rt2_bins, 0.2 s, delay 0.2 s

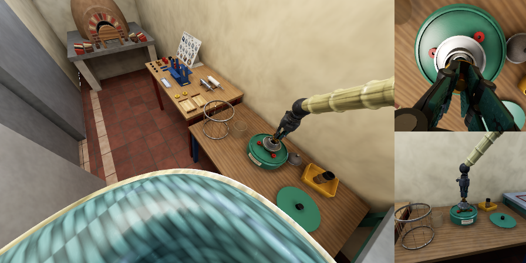R 811 -18 950, 0 0 -100, 16 -99 0, 13. Base. Camera 106 49 1620, 46 40 -80, 66 -75 0

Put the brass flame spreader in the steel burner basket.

0 128 128 121 128 128 128 239 128 128 128
